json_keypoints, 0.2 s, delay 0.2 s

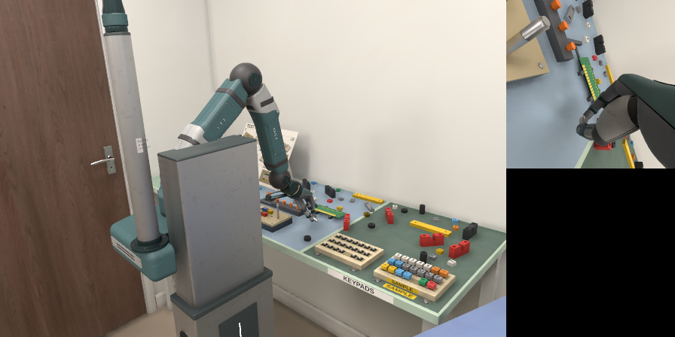R 2 -498 909, -34 -20 -92, 32 -94 8, 2, tips 16 35 124, 16 60 125, 7 45 65. Base. Camera -859 516 1518, 73 -62 -30, -66 -75 -6
{"arm": {"points": [42.7, -474.0, 1019.2, -1.7, -487.3, 908.0, 5.5, -508.4, 909.9], "thumb": [15.5, 34.9, 123.8], "index": [16.0, 59.9, 125.1], "middle": [6.8, 44.6, 65.3]}, "base": [0.0, 0.0, 0.000]}

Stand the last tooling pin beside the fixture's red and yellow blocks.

{"arm": {"points": [13.9, -493.2, 1035.6, -0.5, -488.9, 916.1, -0.3, -508.9, 917.0], "thumb": [15.5, 38.4, 122.9], "index": [16.6, 56.0, 124.0], "middle": [6.7, 44.8, 64.8]}}
